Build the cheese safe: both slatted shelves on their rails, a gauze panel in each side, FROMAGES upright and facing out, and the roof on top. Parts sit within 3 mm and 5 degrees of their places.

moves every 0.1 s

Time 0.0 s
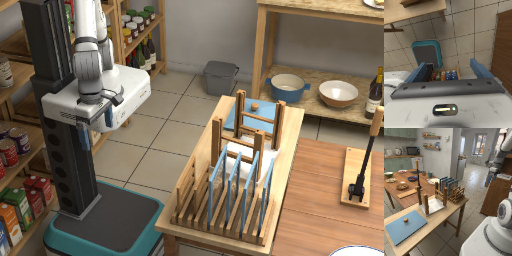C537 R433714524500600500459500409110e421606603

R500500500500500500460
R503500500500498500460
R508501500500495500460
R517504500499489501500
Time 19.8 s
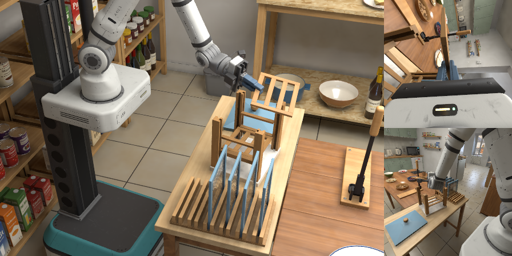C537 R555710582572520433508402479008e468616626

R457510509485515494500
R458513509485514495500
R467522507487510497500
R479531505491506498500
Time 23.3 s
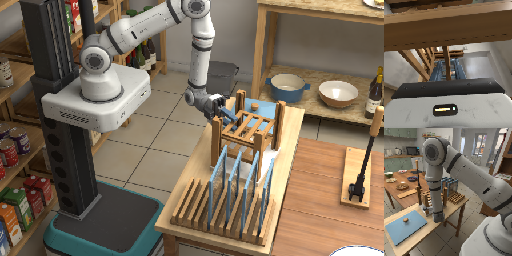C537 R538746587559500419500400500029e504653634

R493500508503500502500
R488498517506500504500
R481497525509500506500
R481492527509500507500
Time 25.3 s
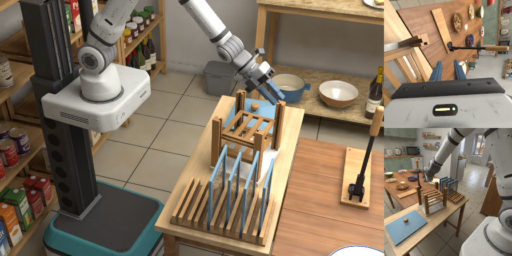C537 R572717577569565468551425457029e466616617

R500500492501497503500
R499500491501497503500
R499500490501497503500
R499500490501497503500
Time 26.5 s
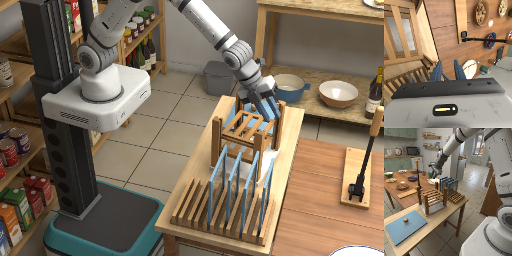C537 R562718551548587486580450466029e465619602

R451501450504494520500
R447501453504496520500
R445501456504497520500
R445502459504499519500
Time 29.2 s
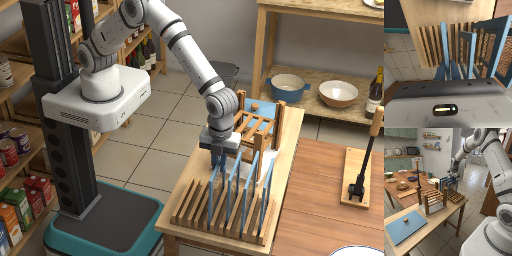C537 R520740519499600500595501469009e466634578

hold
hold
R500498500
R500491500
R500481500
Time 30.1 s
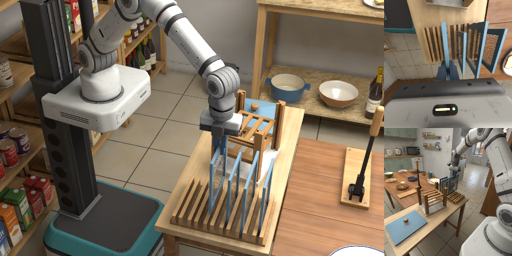C537 R521721520499600500595501469008e462627583

R504441528500502500500
R506446537500503500500
R508455547500504500500
R510461553500504500500
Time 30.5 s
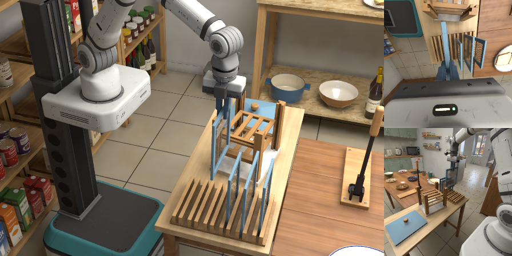C537 R523699534500600499594500465008e456618595

R510468558501504500500
R510470559501504500500
R510472560500504500500
R510472560500504500500
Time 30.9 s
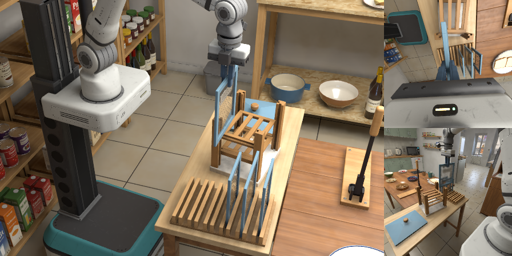C537 R527687558499600499592500460008e451611609

R510472560500505500500
R510474559501505500500
R509480554501504500500
R508490546501503500500
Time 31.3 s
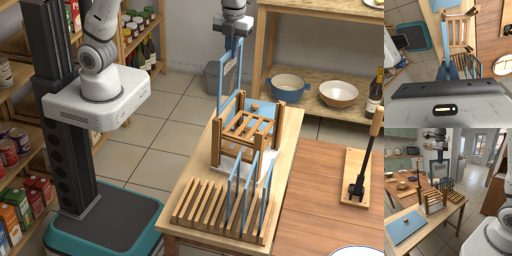C537 R531676581499600499589500454008e447607619

R506507533500502500500
R504521522500502500500
R502526511
R501522503
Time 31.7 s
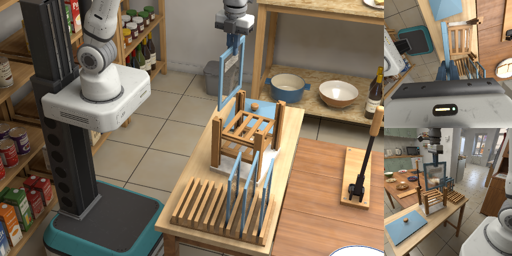C537 R533682591499600499588500452008e447607622

R500513500
hold
hold
hold
hold
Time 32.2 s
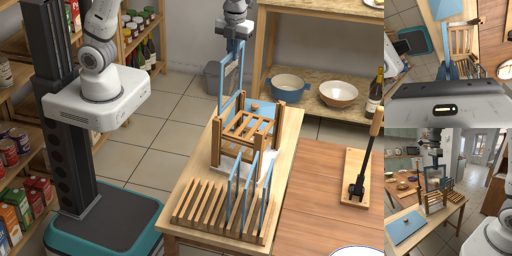C537 R533686591499600500588500452008e447607622

hold
R500501501
R501502501
R501504501
R500505500
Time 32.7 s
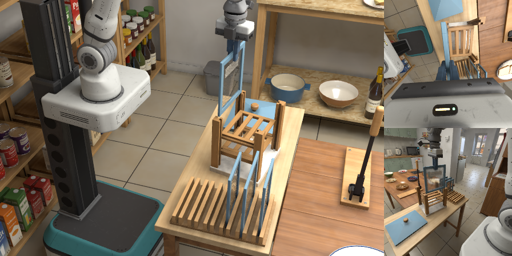C537 R533687592499600499588500452008e448607621

R499506500
R499505500
R500503500
hold
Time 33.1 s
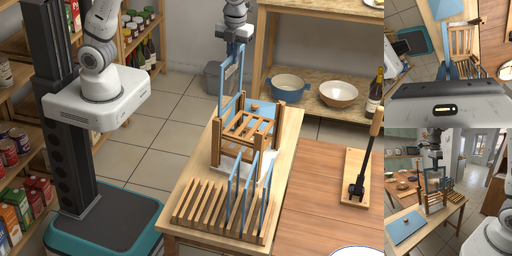C537 R533689592499600500588500452008e448607621

hold
hold
R500508500
R500518500
R500533500
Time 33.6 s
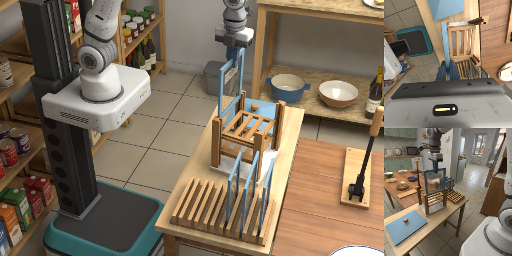C537 R533694592499600499588500452008e449608621

R500543500
R499551500
R499552500
R499552499501500499500
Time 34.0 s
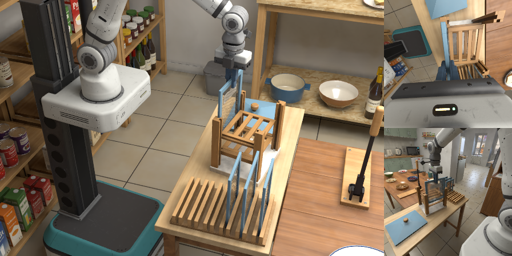C537 R533714592499600500588500452008e455610619

R499551499
R499547500
R500541500
R500529500
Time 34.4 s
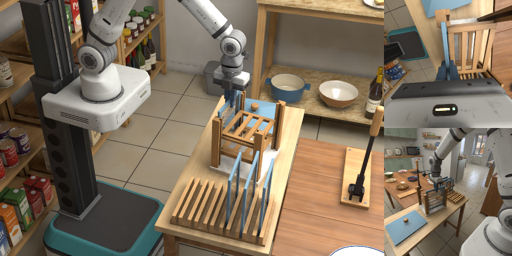C537 R533732591500600500588500452008e463615616

R499519500
R500511500
R499508500
R500505500500499500500
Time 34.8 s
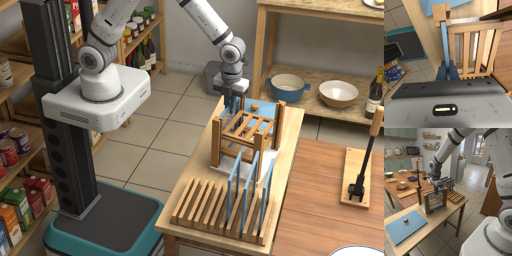C537 R533737591500600500588500452008e466617615

hold
hold
R500500499500500500520
hold
hold
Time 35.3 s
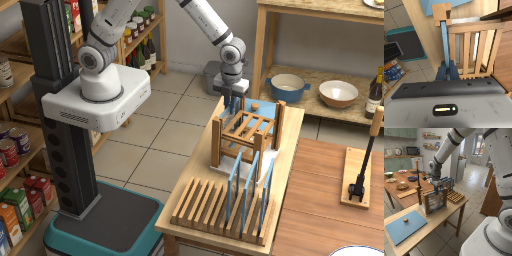C537 R533737591500600500588500452014e467617614

hold
hold
hold
R500498501
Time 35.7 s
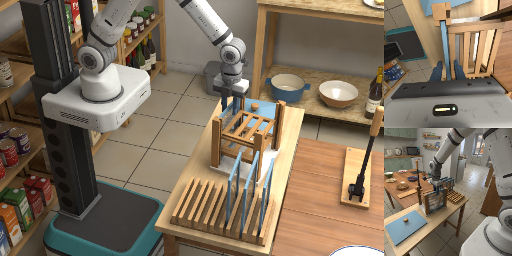C537 R533737591500600500588500452028e467617614

R500491501
R500482500
R500467498
R500458494
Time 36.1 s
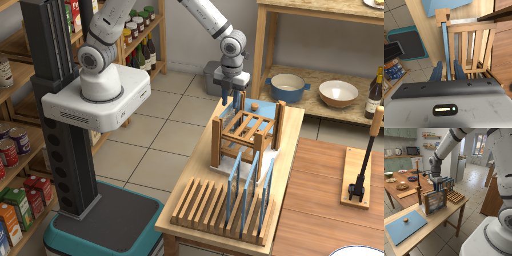C537 R533728591500600500588500453028e463615616

R502461483500499500500
R504473469500498500500
R507486452500497500500
R509494441500496500500
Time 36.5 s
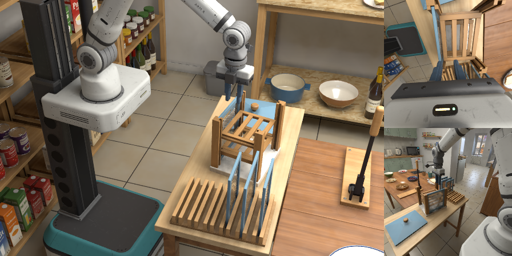C537 R535718577500600500589500455028e460614613

R509498434500496500500
R509500432500496501500
R509499432499496500500
R510499433499495500500
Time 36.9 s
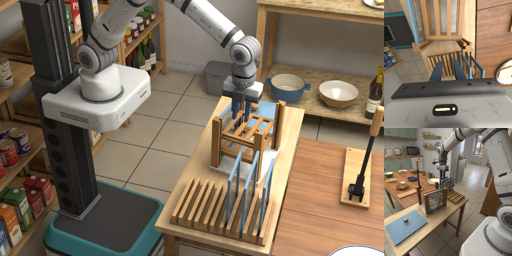C537 R539718550500600500592500461028e467622599

R510499433499495500500
R509500433499496500500
R509502435499496500500
R508505440499496500500
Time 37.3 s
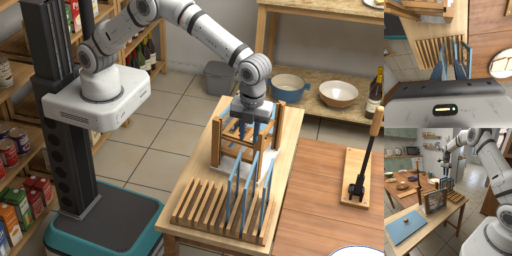C537 R542718523499600500594501467028e473635584

R507516453
R505526467500498499500
R503528483
R501523493
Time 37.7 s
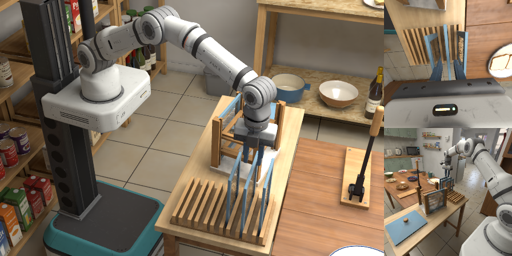C537 R544727511500600501595500469028e478649574

R500513499499500500500
hold
hold
R500499500
hold
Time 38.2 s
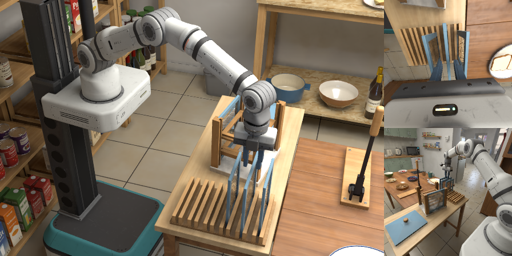C537 R544730511500600500595500469028e478649573

R500505500
R500514500
R500522501
R500524501
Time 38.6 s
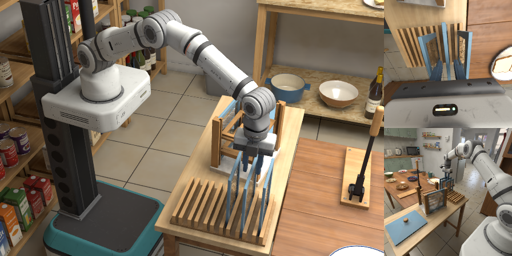C537 R544736511500600500595500469028e479651573

R500518500
R499509500
hold
hold
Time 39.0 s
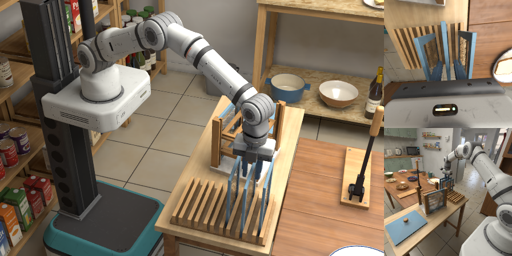C537 R544739511500600500595500469028e479652572

R500500500
R500500500500500500472
R500500500
hold
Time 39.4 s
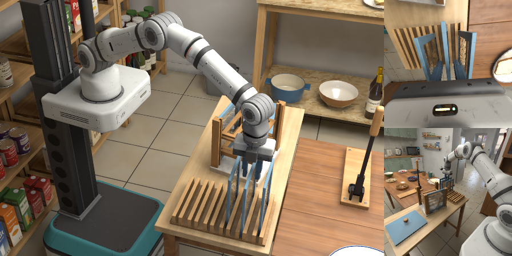C537 R544739511500600500595500469023e479652572

hold
hold
hold
R500498500
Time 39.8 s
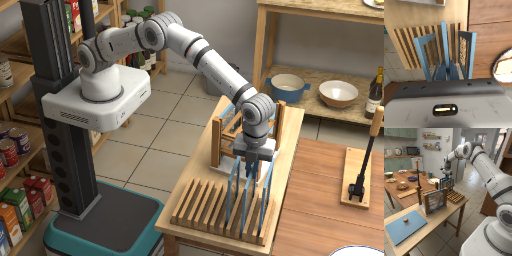C537 R544739511500600500595500469008e479652572

R500491500
R500480500
R499462500
R499446500
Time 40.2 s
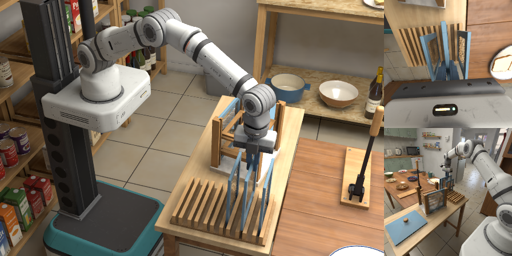C537 R544729511500600500595500469008e478650573

R500435500
R500432501
R502432505
R504433512500501500500
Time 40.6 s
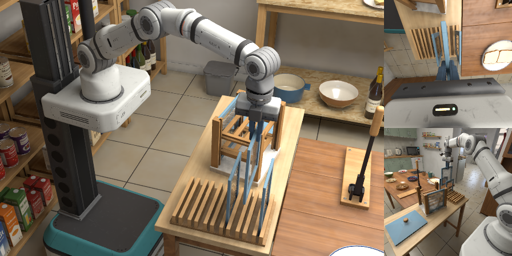C537 R545702512500600500595500469008e476645576

R508438524500502500500
R512444535500503500500
R516455546500504500500
R519464554500505500500
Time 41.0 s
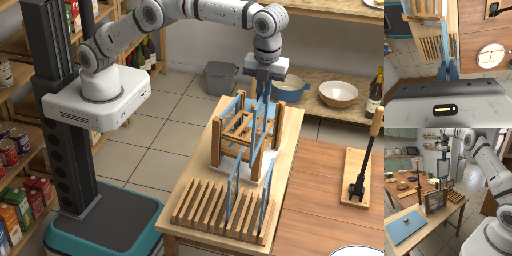C537 R550681527500600499593500464008e477640582

R520476560500505500500
R521483563501505500500
R522488564501505500500
R522489563500505500500
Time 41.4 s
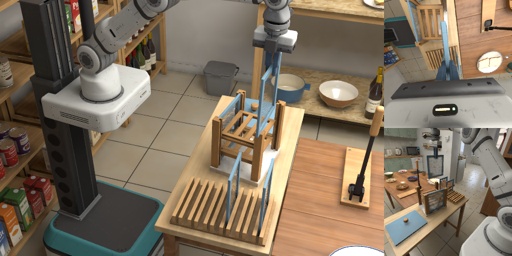C537 R559675552500600500591500458008e478632596

R521493559500505500500
R518500552500505500500
R513515538
R508527525501502500500
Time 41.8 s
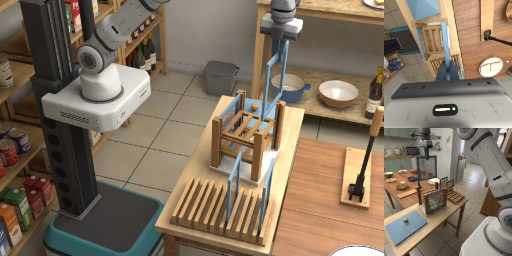C537 R565677571500600499588500453008e480629606

R504529512
R501523504
R500513501
hold
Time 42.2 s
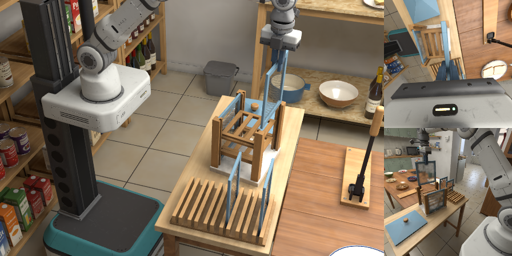C537 R566685573500600500588500452008e479628607

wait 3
R499500500
R499501499
R500503499
R500505500
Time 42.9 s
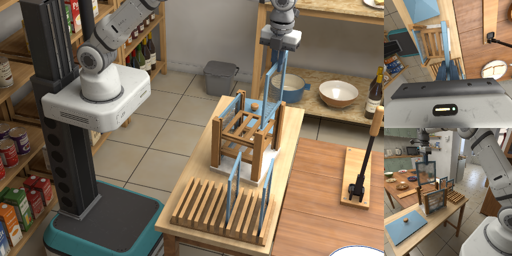C537 R566686573500600500588500452008e479628607

R500506500
R500505500
R499505500
hold
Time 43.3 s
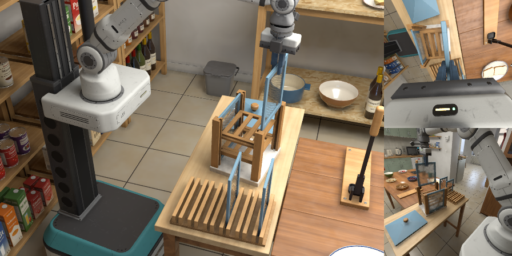C537 R566688573500600500588500452008e479628607

hold
R500499500
hold
hold
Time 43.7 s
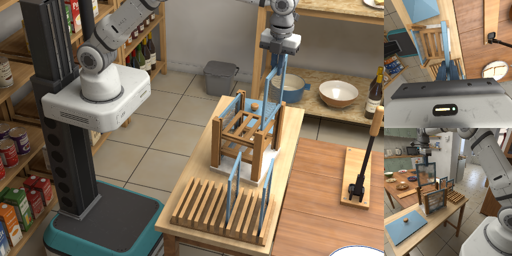C537 R566689573500600500588500452008e479628607

R500508500
R500518500
R500533500
R500543500
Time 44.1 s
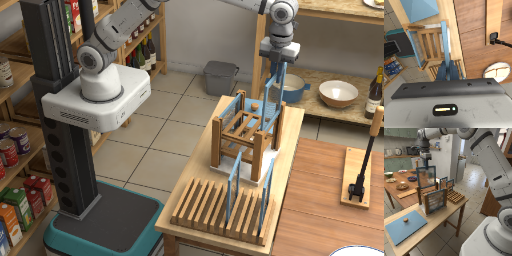C537 R566698573500600500588500452008e480629607

R499550500
R499552500
R499553500
R500552500
